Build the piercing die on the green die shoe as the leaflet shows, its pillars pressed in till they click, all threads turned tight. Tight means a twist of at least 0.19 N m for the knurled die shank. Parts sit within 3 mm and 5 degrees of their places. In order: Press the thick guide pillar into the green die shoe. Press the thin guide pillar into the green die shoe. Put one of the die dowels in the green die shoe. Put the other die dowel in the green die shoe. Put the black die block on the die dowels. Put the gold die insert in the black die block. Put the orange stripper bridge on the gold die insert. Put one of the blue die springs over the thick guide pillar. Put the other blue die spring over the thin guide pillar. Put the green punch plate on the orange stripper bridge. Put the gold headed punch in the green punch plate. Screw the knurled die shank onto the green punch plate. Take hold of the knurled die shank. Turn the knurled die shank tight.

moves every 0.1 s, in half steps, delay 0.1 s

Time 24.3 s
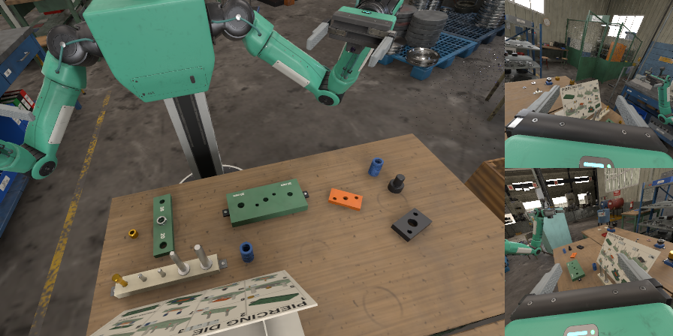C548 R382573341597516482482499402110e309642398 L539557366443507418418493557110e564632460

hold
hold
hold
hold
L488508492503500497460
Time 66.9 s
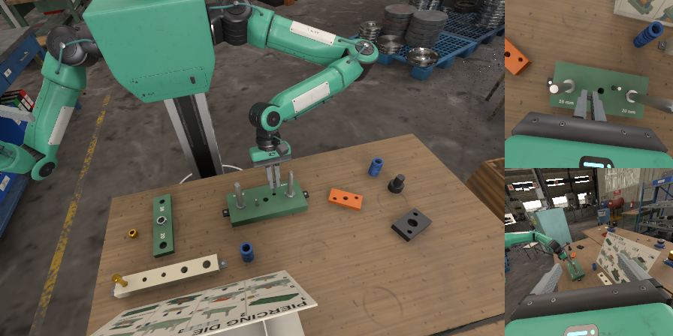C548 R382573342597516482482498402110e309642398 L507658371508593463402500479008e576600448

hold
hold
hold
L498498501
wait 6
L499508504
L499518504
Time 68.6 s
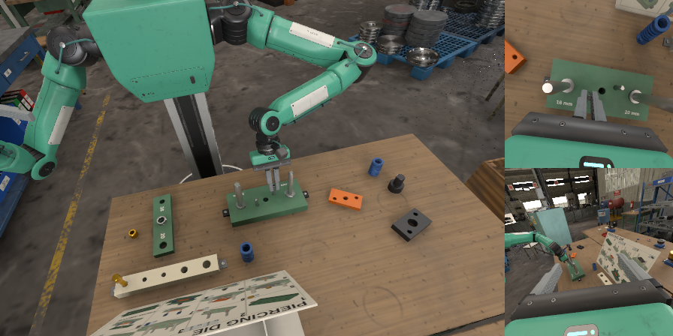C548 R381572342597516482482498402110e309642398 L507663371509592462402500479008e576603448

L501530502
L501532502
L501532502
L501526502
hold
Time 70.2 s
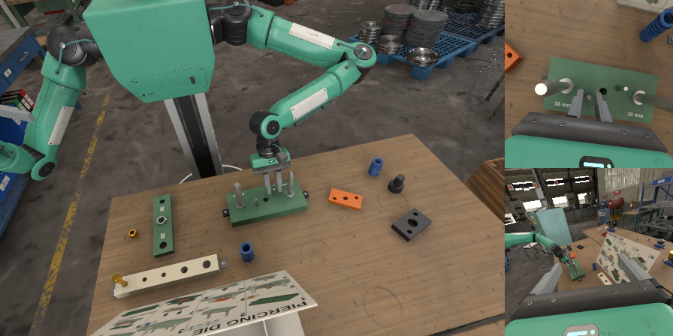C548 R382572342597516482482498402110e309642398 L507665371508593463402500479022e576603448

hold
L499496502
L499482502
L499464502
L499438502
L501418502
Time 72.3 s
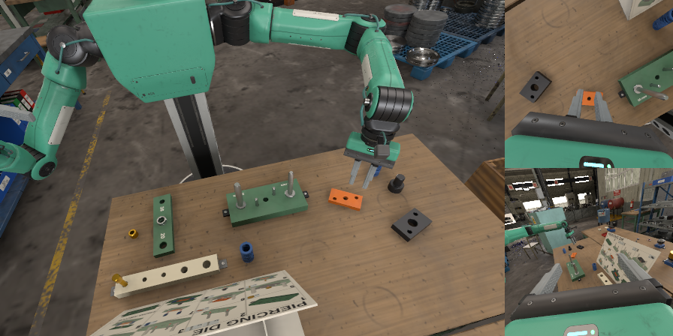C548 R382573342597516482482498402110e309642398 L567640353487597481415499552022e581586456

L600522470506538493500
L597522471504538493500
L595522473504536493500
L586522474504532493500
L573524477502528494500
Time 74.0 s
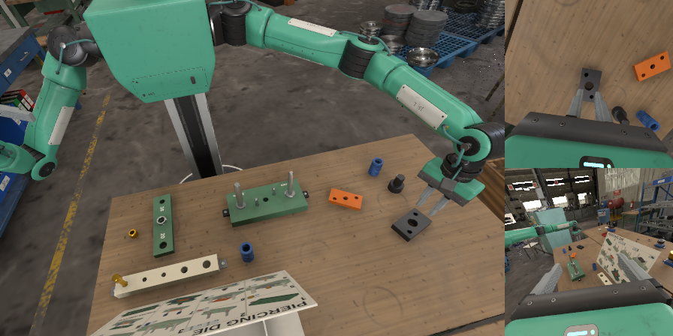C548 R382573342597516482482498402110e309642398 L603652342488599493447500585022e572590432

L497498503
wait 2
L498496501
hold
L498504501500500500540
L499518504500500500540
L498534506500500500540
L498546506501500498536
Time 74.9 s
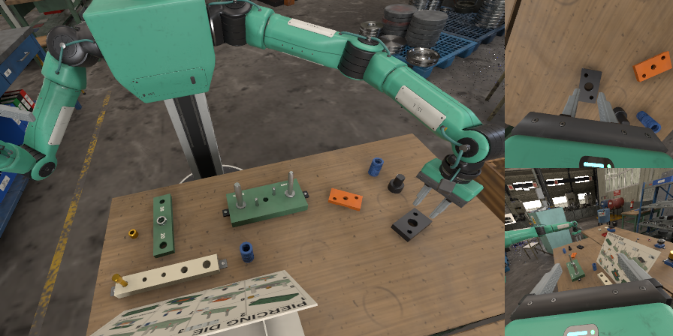C548 R382572342597516482482498402110e309642398 L603654342488599493447500585056e572592432

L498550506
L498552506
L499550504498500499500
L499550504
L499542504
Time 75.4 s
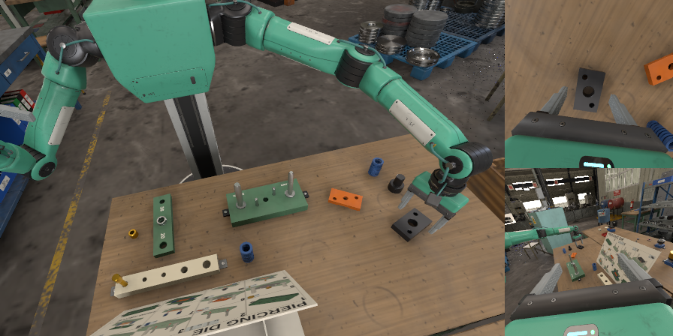C548 R382573342597516482482498402110e309642398 L603668343489599493447500585082e570598430

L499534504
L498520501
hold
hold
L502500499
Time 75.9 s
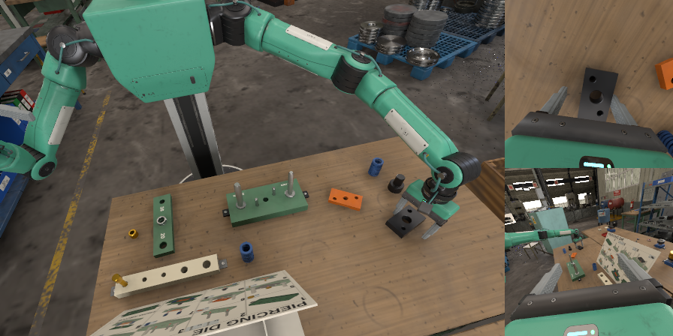C548 R381572342597516482482498402110e309642398 L603675344488599493447500585083e569600429

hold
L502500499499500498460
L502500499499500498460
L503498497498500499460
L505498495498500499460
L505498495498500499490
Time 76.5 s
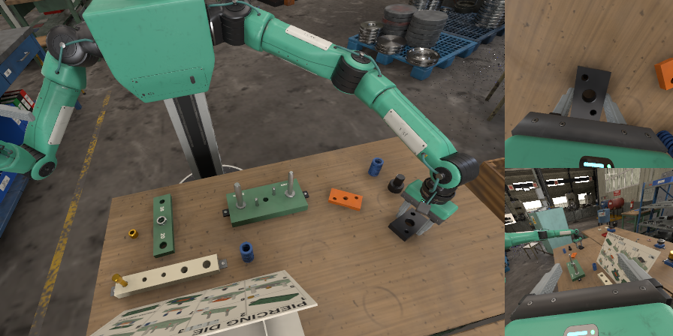C548 R381572342597516482482498402110e309642397 L603675344489599494447499585056e569600429

L505498497498498499490
L500488500498500499490
L499472504498500499500
L495444505
L487416511
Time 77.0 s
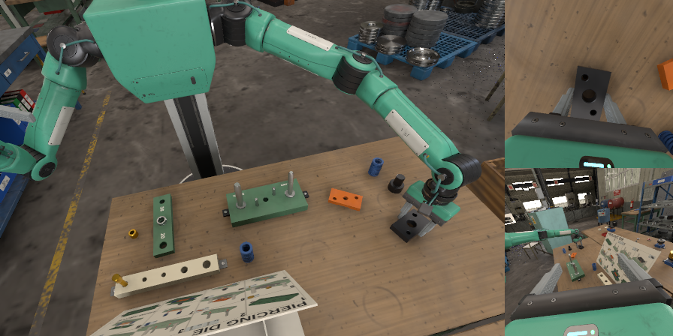C548 R382573341597516482482499402110e309642397 L604673343489599493447500585056e571598431

L472398517500502500500
L457396527500504500500
L440406535499506502500
L425420543499508502500
L415436551499510502500
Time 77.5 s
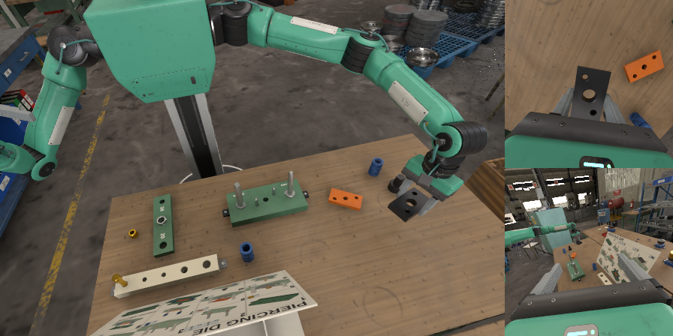C548 R382572342597516482482498402110e309642398 L591649351489599493450501587056e579589447

L407450557500510500500
L403460556500510500500
L398464552499510502500
L395468547501510502500
L395468541501510502500
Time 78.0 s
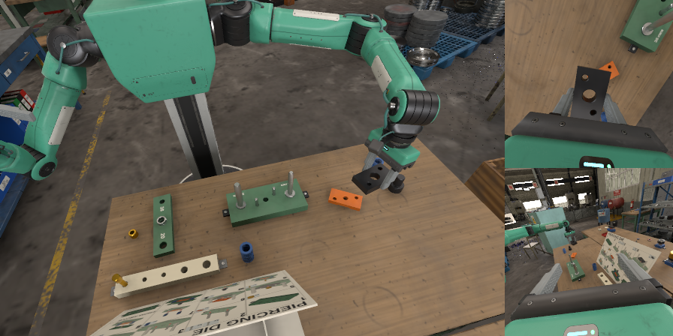C548 R382572342597516482482498402110e309642398 L569640363489599493458501591056e582585461

L391468532500510500500e501490502
L389468525500510500500e499494489
L387468518499512502500e496500476
L387468512499510502500e492502460
L387470503500510500500e489504445
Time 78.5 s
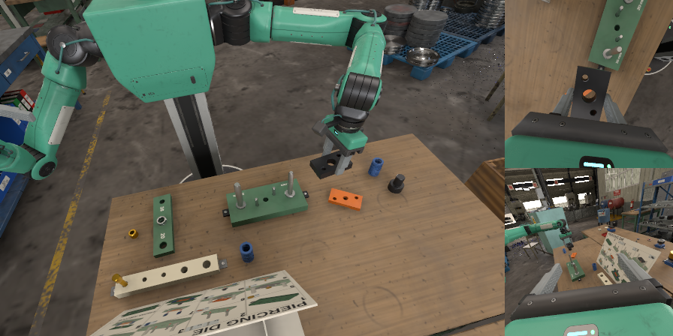C548 R382573342597516482482499402110e309642398 L538633370488599495467501594056e582584458

L387472495500510500500e484506431
L392482492499510502500
L398496492499510502500
L408516493499508502500
L422538497500506500500
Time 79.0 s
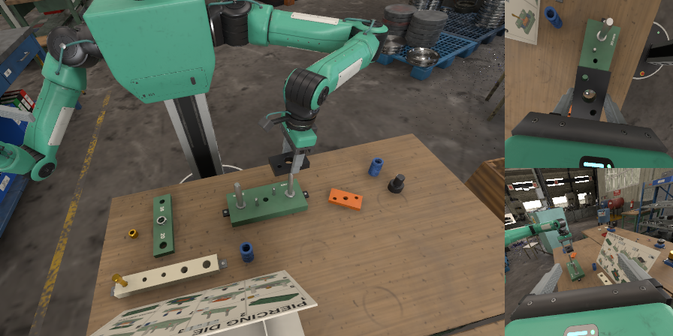C548 R382573342597516482482498402110e309642397 L511632368487599496475501597056e577588441

L440554498500506500500
L459564499
L475566499
L485566500
L493556502
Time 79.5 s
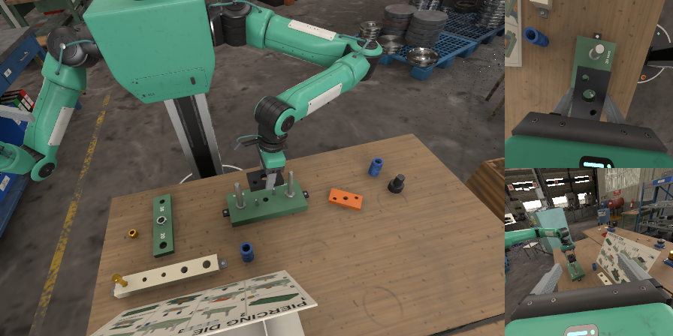C548 R382573342597516482482499402110e309642397 L500650367487599496478501598056e573596435

L498540501500502500500
L499522502
L499506502
hold
hold
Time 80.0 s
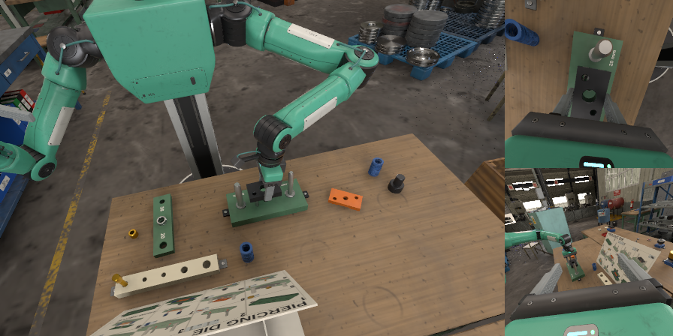C548 R382573342597516482482498402110e309642397 L500657366488599497479501598056e572599435

hold
L499492502499500502500
hold
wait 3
L499502504
L500510506498498499500
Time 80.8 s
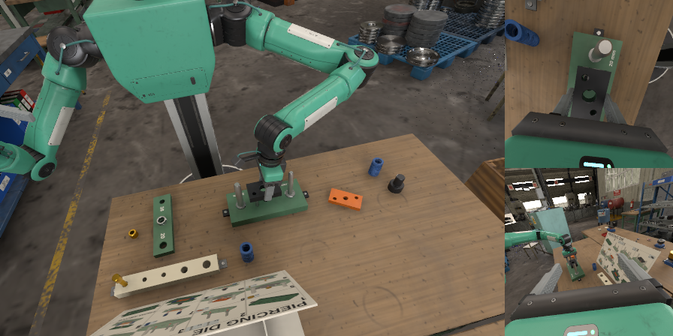C548 R382573342597516482482499402110e309642397 L500657367487599497479501598056e572599435

L500512506
L499512504
L499516504e497502497
L499524504e496506499
L499534504e496512499
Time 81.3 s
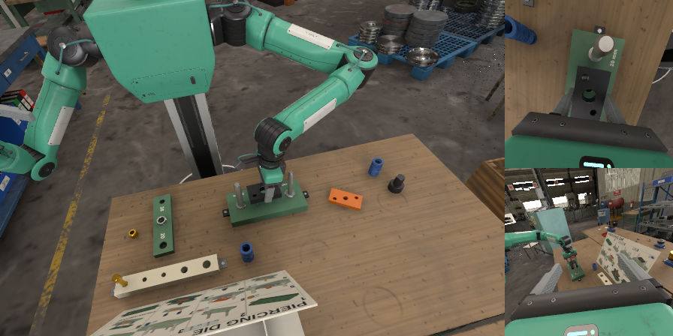C548 R381572342597516482482498402110e309642398 L500660367487599495478502597056e572600436

L499546504e494518498
L499552504
L501552504
hold
L501544504
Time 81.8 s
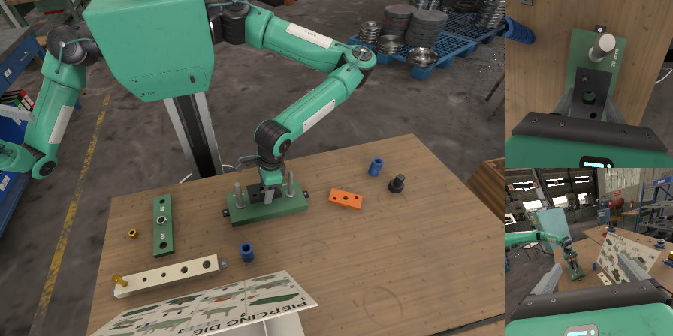C548 R381573342597516482482498402110e309642398 L500662367487599495478502598056e572600436

hold
hold
L501532504
L501514504
L501498504
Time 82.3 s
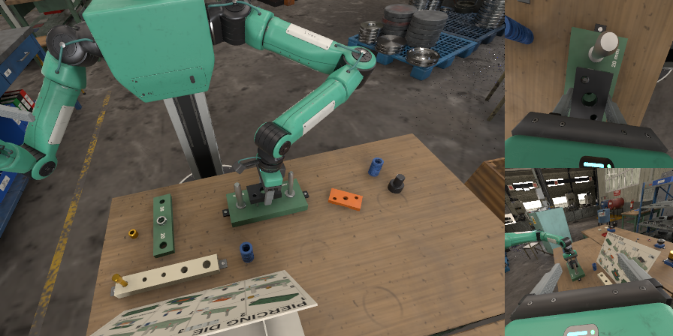C548 R381573342597516482482499402110e309642397 L500663367487599496478501598056e572601436

L501484504
L501474504500500500500
L499468504
L499478504
hold
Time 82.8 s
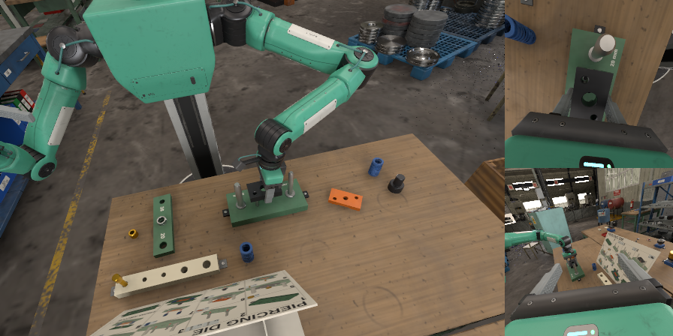C548 R381572342597516482482498402110e309642397 L500659367487599496478501598056e572599436

L499494502
hold
hold
hold
hold
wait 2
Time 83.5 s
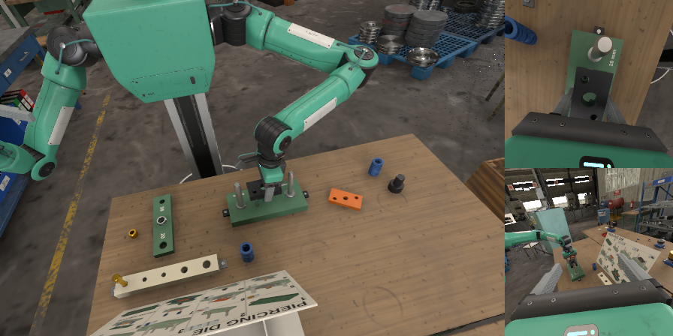C548 R382572342597516482482499402110e309642398 L500659367487599496478501598056e572599436

hold
L501496502
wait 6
L501504502
L503514503
L501520502
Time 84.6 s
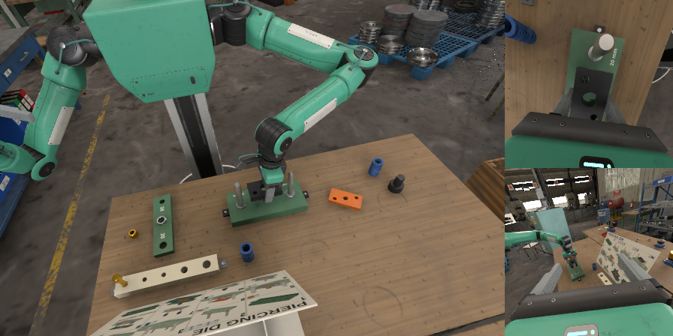C548 R382573342597516482482499402110e309642398 L501662367487599496478501598056e572600436

L499518502499500502500
L499516502
L499516502
L499514502
L499510502
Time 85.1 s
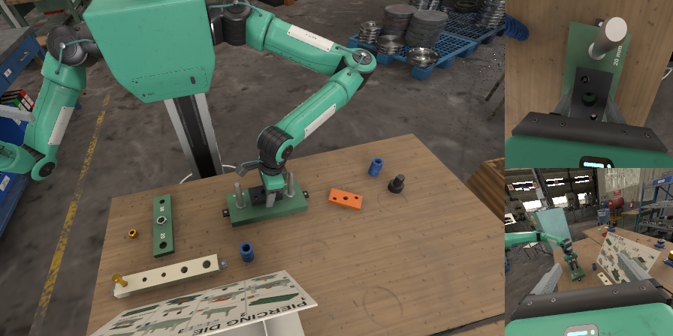C548 R382573342597516482482499402110e309642398 L501667367486599496478501598056e572603437

L499504502
hold
hold
hold
L499498502500500500510
hold
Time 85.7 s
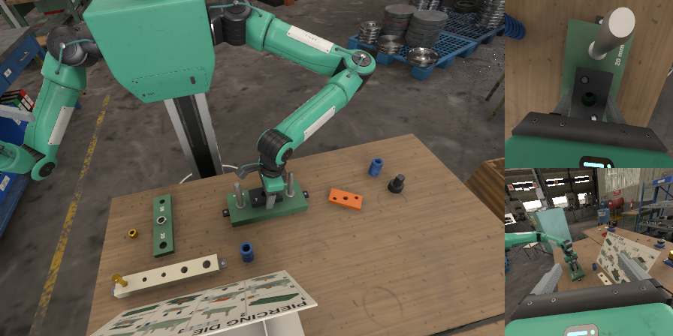C548 R382573342597516482482498402110e309642398 L501669367486599496478501598064e572603437

hold
hold
hold
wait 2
L499498502500500500503
L499490502
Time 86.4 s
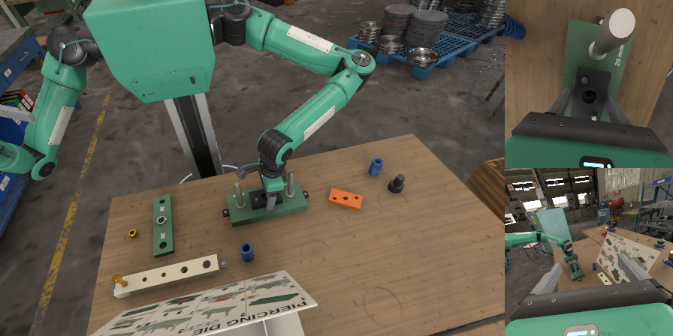C548 R381573342597516482482499402110e309642398 L500669367486599496478501598069e572603437

L499474502
L490460499500498500500
L468452495499494502500
L439458489499490502500
L414474482499486504500
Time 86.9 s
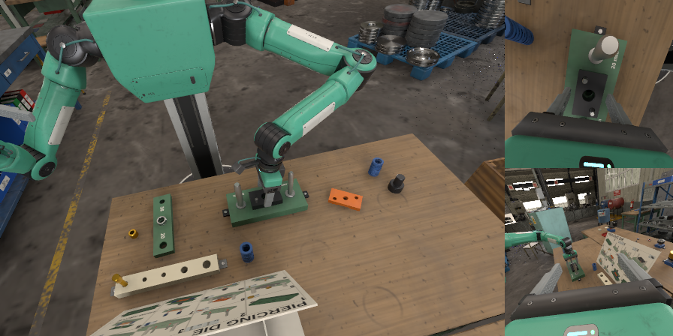C548 R382572342597516482482498402110e309642398 L496661366486599496475501597069e570602432

L396486479499482504500e450518426
L390492477499480504500e445520424
L390494477496480505500e438522426
L391494480496480505500
L393494480496480505500
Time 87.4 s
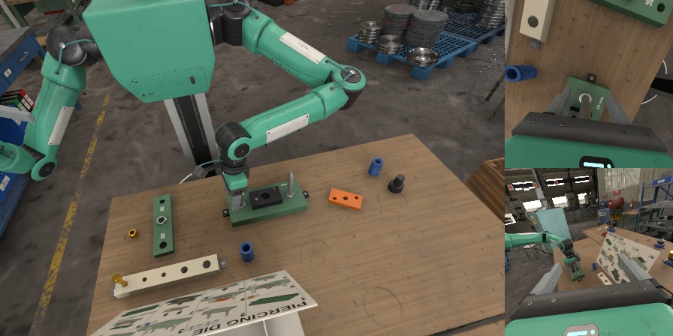C548 R381573342597516482482499402110e309642398 L468658360483598491459501591069e555607413

L392494478498480506500
L392494478498480506500
L393494476496482505500
L392494478496482505500
L394494478496480505500
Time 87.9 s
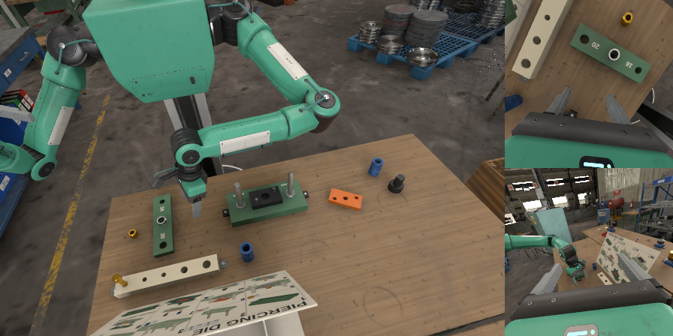C548 R381573342597516482482499402110e309642398 L439657353480597487443500582069e533612397

L394494478495480505500
L396496479495482505500
L402500479497482503500
L408506480497482503500
L416516482495484503500
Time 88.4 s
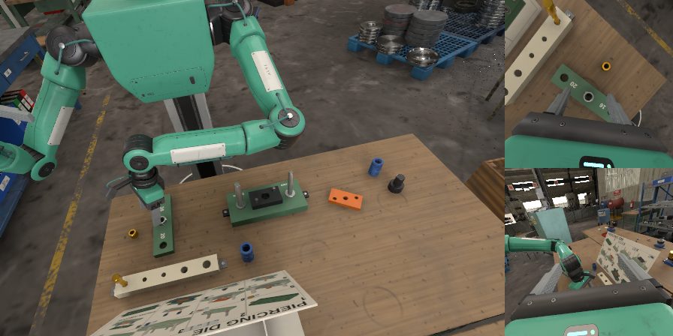C548 R381573342597516482482499402110e309642398 L409657347480596480429500570069e508615387

L429528486495486503500
L450532492497490503500
L474526497
L492518500
L500510500
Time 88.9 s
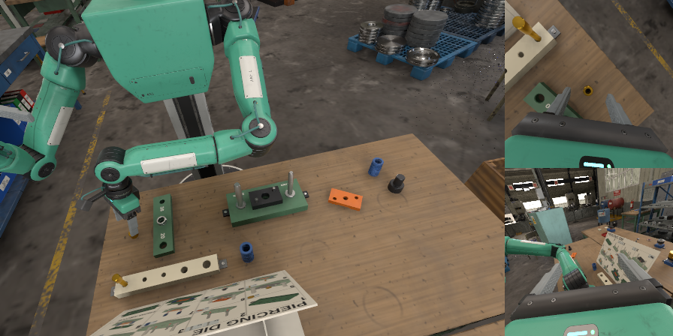C548 R381573342597516482482499402110e309642398 L397664344480595477424500565069e496618387

L501504502
hold
L501500502
hold
hold
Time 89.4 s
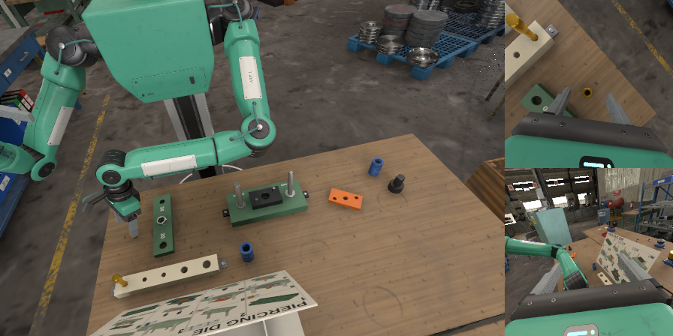C548 R381573342597516482482499402110e309642398 L397665344480595477424500565069e496619387

hold
hold
hold
L503496503
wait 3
L501516502500498500481
L502532501
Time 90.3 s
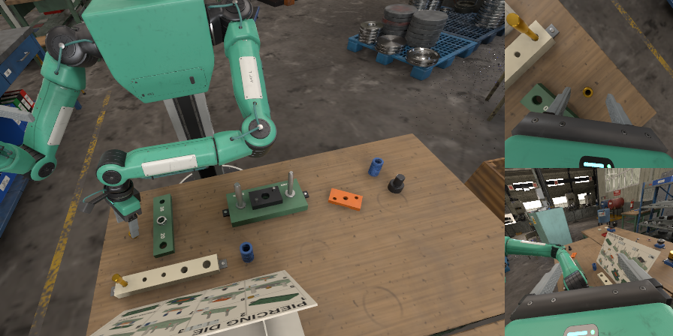C548 R381573342597516482482499402110e309642398 L397665344480595477424500565069e496619387

L502538501
L502532501498500501500
L503520505
hold
L501496502
